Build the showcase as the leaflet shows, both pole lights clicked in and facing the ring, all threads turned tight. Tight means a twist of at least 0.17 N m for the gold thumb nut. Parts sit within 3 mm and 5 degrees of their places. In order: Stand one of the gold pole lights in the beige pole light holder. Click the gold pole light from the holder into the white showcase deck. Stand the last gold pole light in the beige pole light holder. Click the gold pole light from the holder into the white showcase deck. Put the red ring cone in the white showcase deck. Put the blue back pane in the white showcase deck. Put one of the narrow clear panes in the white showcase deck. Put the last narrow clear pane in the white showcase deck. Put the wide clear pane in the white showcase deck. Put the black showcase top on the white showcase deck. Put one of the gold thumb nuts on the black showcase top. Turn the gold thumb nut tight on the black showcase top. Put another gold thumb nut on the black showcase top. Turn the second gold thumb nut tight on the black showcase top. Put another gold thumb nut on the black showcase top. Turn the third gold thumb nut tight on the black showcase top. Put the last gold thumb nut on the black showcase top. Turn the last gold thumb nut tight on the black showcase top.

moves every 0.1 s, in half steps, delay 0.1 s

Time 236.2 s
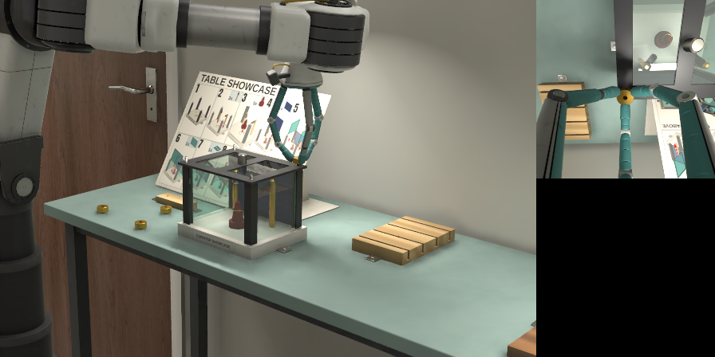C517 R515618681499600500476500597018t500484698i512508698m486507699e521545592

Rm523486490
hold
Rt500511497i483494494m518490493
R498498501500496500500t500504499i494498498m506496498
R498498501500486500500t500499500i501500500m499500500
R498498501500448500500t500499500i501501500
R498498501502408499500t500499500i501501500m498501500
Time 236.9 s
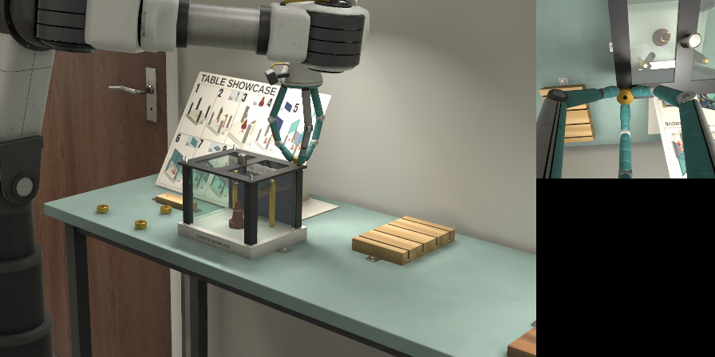C517 R515618681499600500472500596021t500482698i514508699m484508699e521545592

R498498501502378499500t500499500i501501500e501492497
R497498499502368499500
R497496499500366500500m499501500
R496496498499364498500
R497498499500364500500i500499499
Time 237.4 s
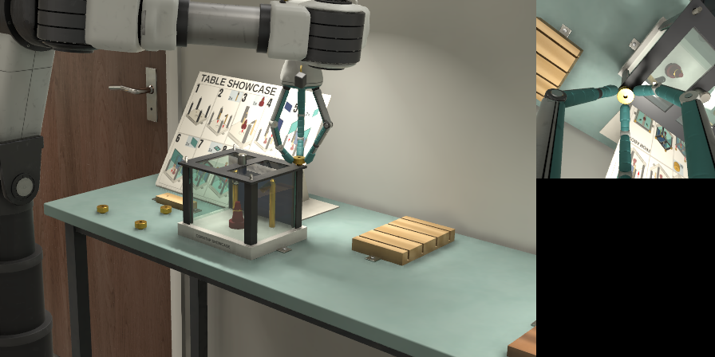C517 R515618681499600500407499537025t500481698i516510699m483509699e521544592

R496498500502364499500t500501500
R497498499502364499500
R497496499502364499500
R497498499500364500500e501492497
R497498499500364500500t500499500i502501501m499501500
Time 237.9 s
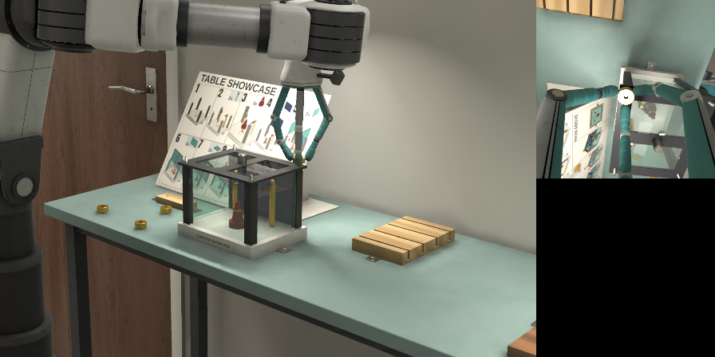C517 R515618681500600500421500439025t500482698i516510698m482509699e521544592

R496498500500364500500
R496496500500364500500t500498500
R497498499502364499500i502501500m499501500
R497498499502364499500t500498501
R497498499502364499500t500498501
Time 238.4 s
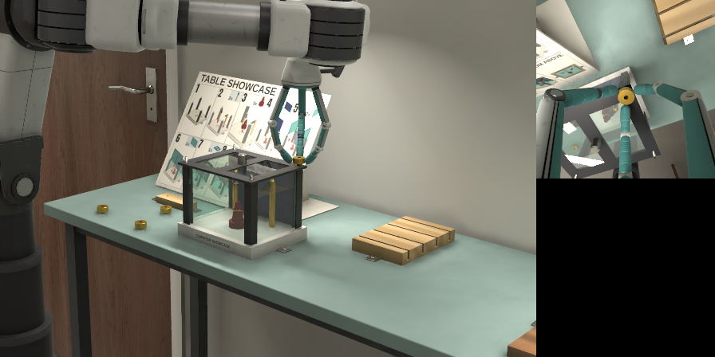C517 R515618681500600500512500401029t500480698i518511699m481510699e521544592

R497496499500364500500e501492497
R497496499500364500500
R496496500500366500500
R496498500500366500500
R497498499500364500500
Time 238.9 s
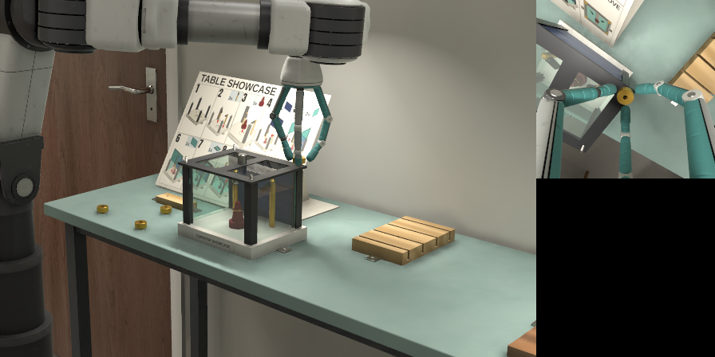C517 R515618681500600500591500459031t500478699i519511699m481511699e521543592

R497498499500364500500
R497496499502364499500
R497496499502364499500
R497498499500364500500e500496500
R496498500500364500500
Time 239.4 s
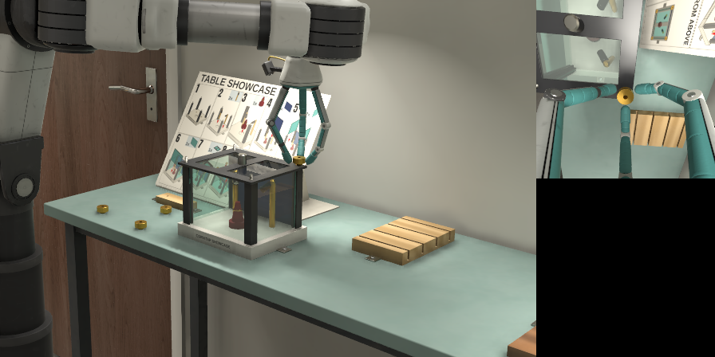C517 R515618681500600500582500557031t500478699i519511699m481511699e521543592

R497498502500372500500
R496498500500410500500
R497498499500454500500
hold
hold
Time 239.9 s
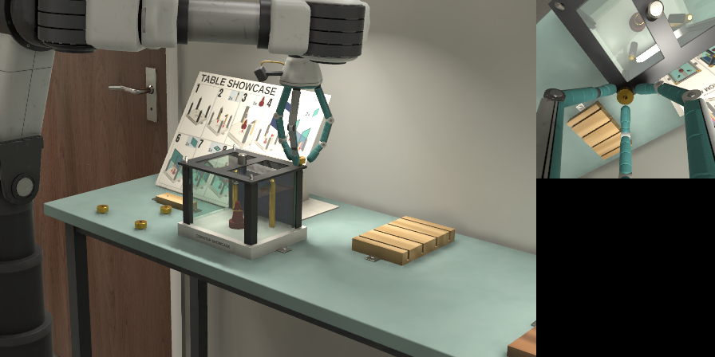C517 R515618681500600500525500597031t500478699i519511699m481511699e521542592

hold
Rt500502500i499499500m502499500
R497496499500502500500t500504500i497498500m503498500
R497496499500506500500t500504500m503498500
R497496499500514500500t500504500i497498500m503498500
R497498499500530500500i497498500m503499500
R497498499500552500500t500505498i495497498m506497498
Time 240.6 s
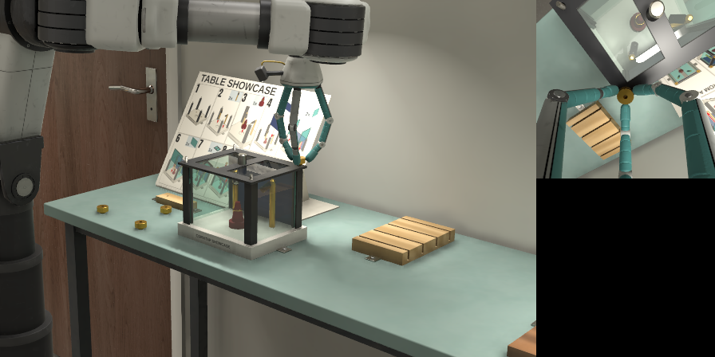C517 R515618681500600500530500595023t500482700i515509699m484509699e521542592

R496498500500586500500t500510496i488493495m512493495
R496498500499614498500t500513495i485492494m514491494e500498500
R497496502499632498500t500512496
R497496502500638500500i485492494
R497496502500640500500i485492494m514492495
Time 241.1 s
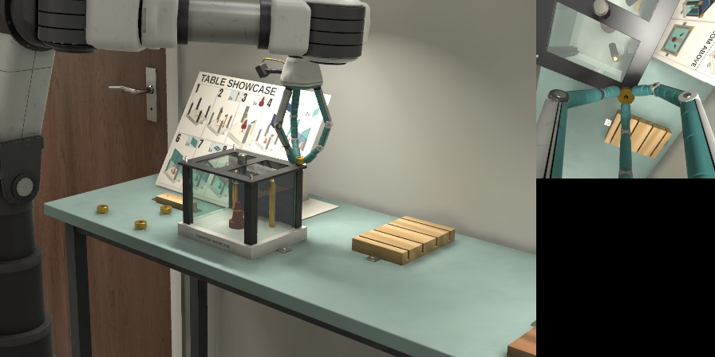C517 R515618681500600500587500550019t500484698i514508698m486507698e521542592

R498496501500640500500t500514496i483490494m517491494
R498496501500642500500t500516494i481489492m519489492
R498496501500642500500t500517494i479488491m521489491e500498493
R498496501499642498500
R498496501499640498500
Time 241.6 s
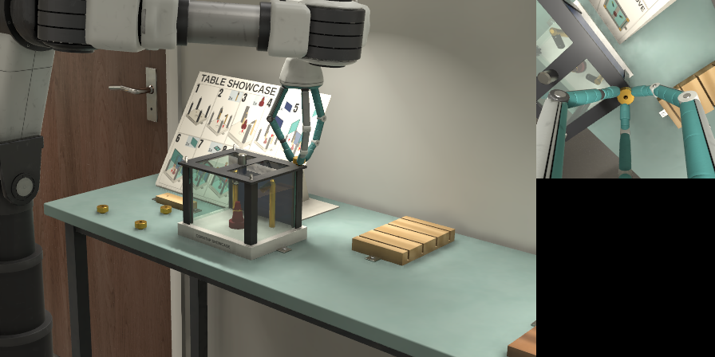C517 R515618681499600500585501448018t500485698i513508698m486507698e521543592

R498496501499640498500
R497496499500640500500
R497496499500642500500
R497496499500642500500e500502493
R497496499500642500500
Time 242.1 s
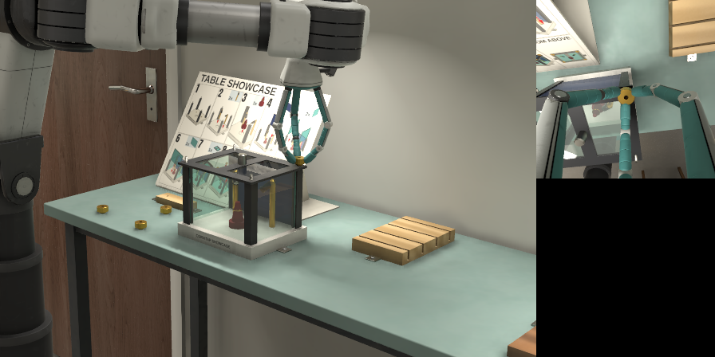C517 R515618681500600500496500400018t500485698i513508698m486507698e521544592

R497496499500640500500
R497496499500640500500t500516495i480486491
R497496499499640498500
R497496499497642499500e500502500
R497498499498642501500
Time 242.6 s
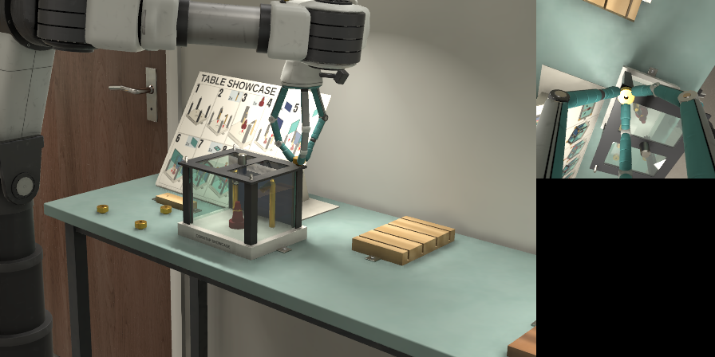C517 R515618681500600500411500455018t500485698i514508698m487508698e521545592

R497498499500642500500
R497496499500640500500e500500493
R496496498500640500500i478488491
R497496499500640500500
R496498500500642500500
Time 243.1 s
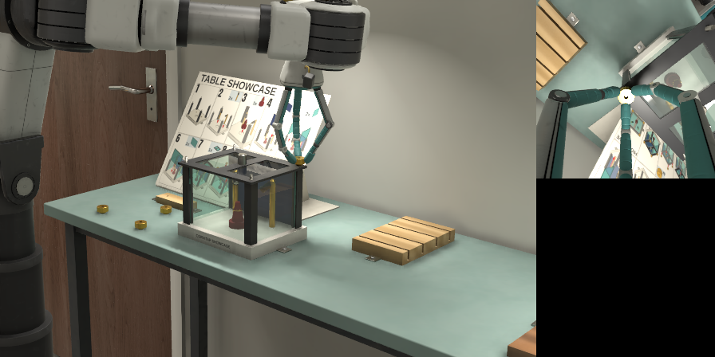C517 R516618681500600500412500548018t500485698i514508698m487508698e521545592

R496498500498634501500
R496496500500594500500
R496496500500548500500
hold
hold
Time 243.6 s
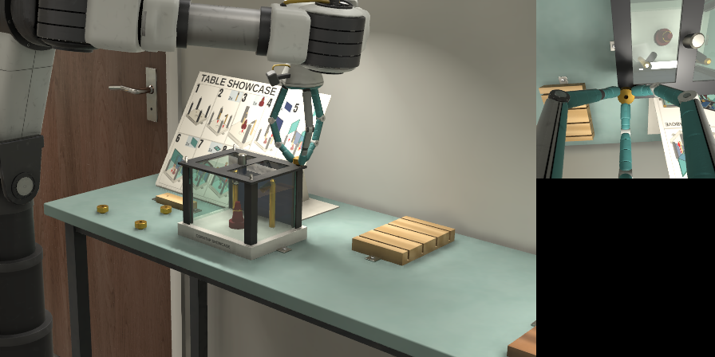C517 R516618681500600500477500597018t500485698i514508698m487507698e521546592

hold
R496496500500496500500t500512496i484490493m515491494
R496496500500486500500t500504499i494497498m505497498
R496496500500448500500t500499500i501500500m500501500
R496498500500408500500t500499500i501501500m499501500e501492494
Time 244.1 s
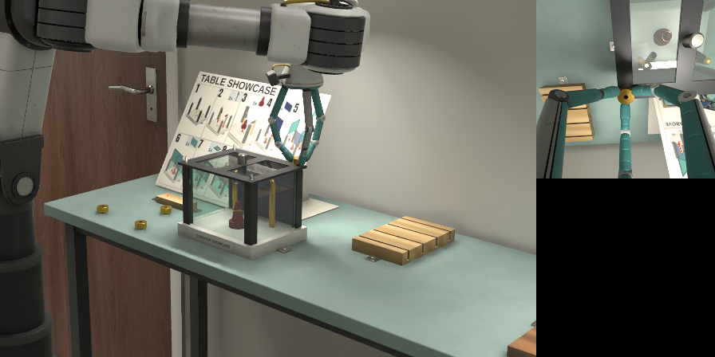C517 R515618681500600500472500596019t500484699i514508698m486507698e521546592

R496498500500378500500t500499500i502500500m499502500
R497498499500368500500t500498500i502501500m499502500
R497498499502364499500i502501500
R497498499502364499500i501500500
R497498499502364499500t500499500i501500500
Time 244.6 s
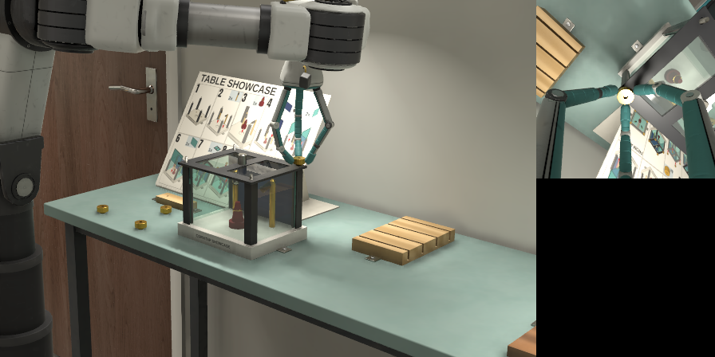C517 R515618681499600500404499526026t500481699i517510698m484509698e521545592

R497496499499364498500t500498500i501501500m498501500
R497498499499364498500i502501501m498502501e501494497
R496498500500364500500t500498501m498502501
R497498499500364500500i501501501
R497496499500366500500m499500500
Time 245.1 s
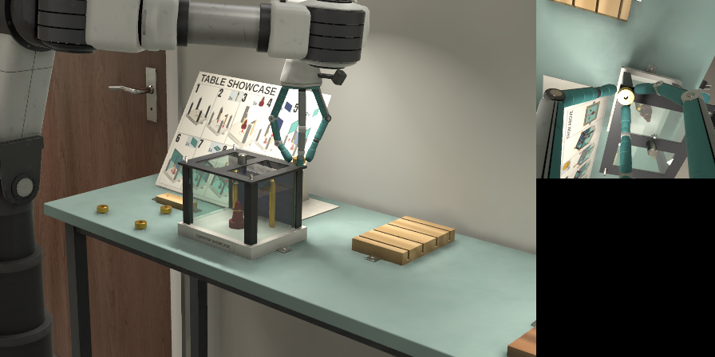C517 R515618681500600500421500439031t500478699i519511699m481511699e521544592

R497496499502366499500
R496496500503364501500
R497498499500364500500e501492497
R497498499500364500500
R498498501500364500500
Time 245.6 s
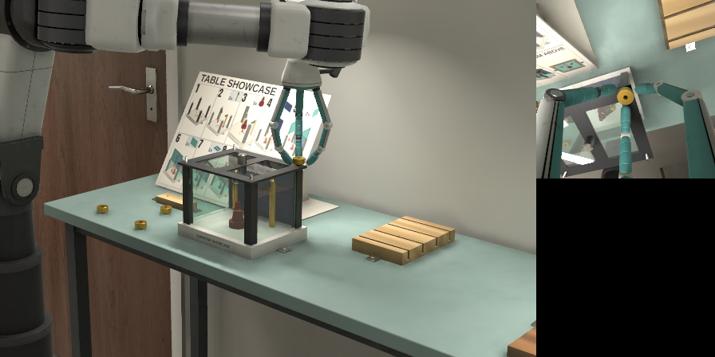C517 R515618681500600500522500402032t500478700i519511700m481511699e521543592

R496498500500364500500
R497496499502364499500
R496496500502364499500
R497496499500364500500
R497498499500364500500
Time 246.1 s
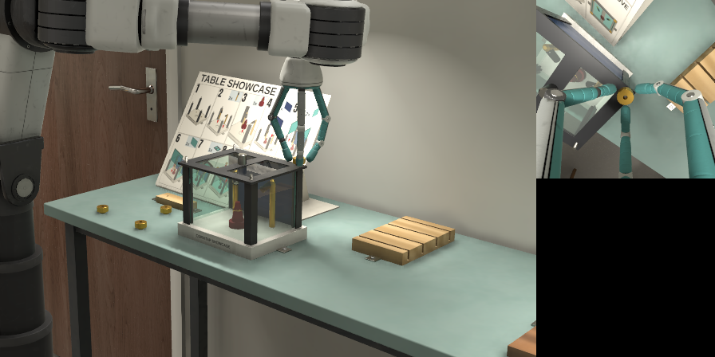C517 R515618681500600500591500459032t500478700i519511700m481511699e521543592

R497498499500364500500e500494500
R497498499500364500500
R497496499500364500500
R496498500500364500500
R496498500500364500500
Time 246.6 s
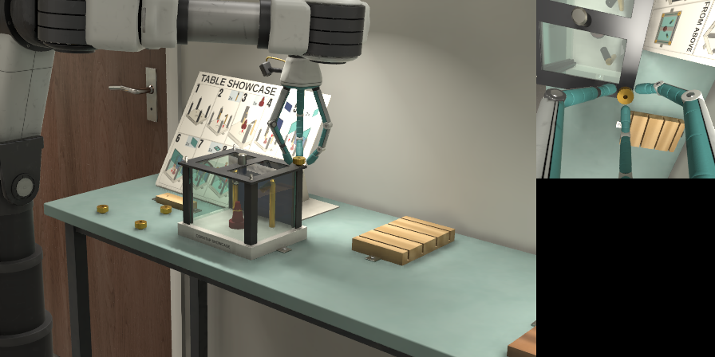C517 R515618681500600500582500557032t500478700i519511700m481511699e521542592

R496498500500372500500
R497498499500410500500
hold
hold
hold
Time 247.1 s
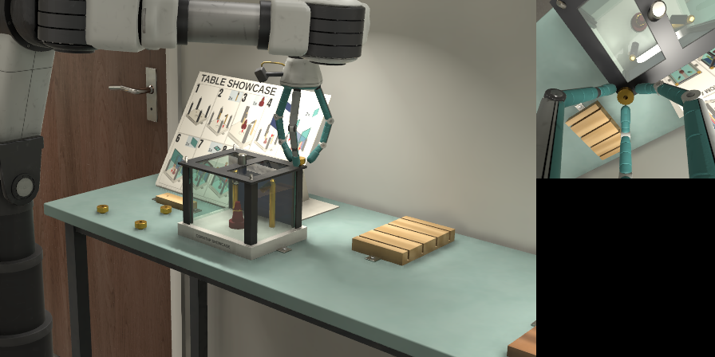C517 R515618681500600500525500597032t500478700i519511700m481511699e521543592

hold
Rt500503500i497498500m502499500
R496496500500502500500t500506500i495497500m504498500
R497496502500506500500
R497496502500514500500t500504500i497498500m504498500
R497496499500530500500t500505498i494496498m505497498
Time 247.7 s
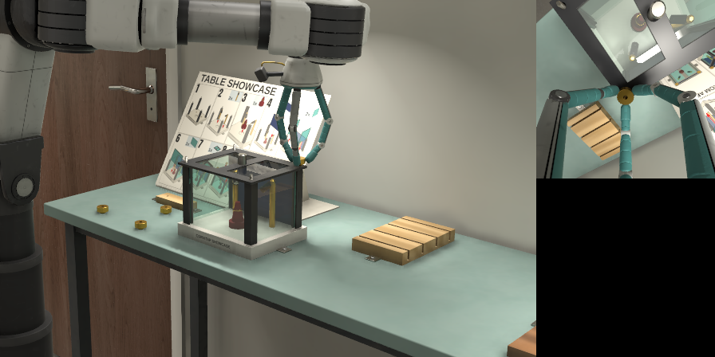C517 R515618681500600500527500596023t500482700i515509700m484509699e521543592

R497498499500552500500t500512495i486492494m513492495e500496493
R497498499500584500500t500517493i479488491m519488492
R496496500499614498500t500517494m519488492
R496496500499632498500t500512496i484491494m513492495
R497496502500638500500m513492495
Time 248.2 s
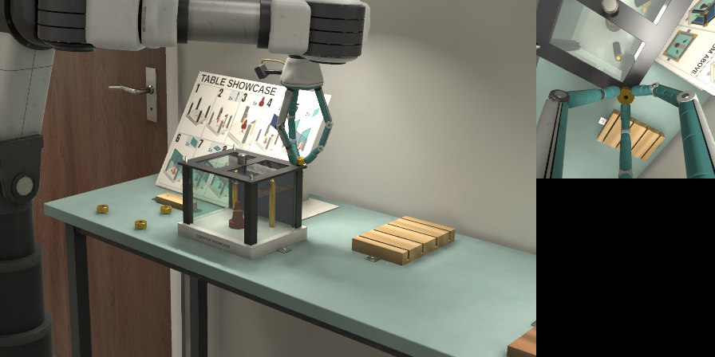C517 R515618681500600500581500559018t500485698i514508699m486508699e521542592

R497496502500640500500
R498496501500642500500t500513496i482490493m516491494e501498497
R497496502500642500500t500515495i480489492m518490493
R497496502499640498500t500517494i478488490m520489491
R498496501499640498500t500518494i477487490m522488491
